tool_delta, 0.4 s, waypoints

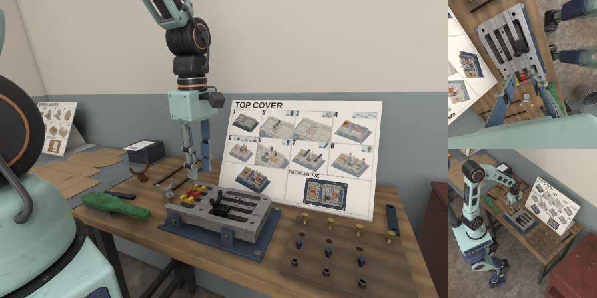R -72 223 499, -2 100 1, -57 0 -82, 38. Base. Camera 360, -2 34 94, 100 6 0

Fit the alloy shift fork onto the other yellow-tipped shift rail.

R374485520501494530500 B500500500
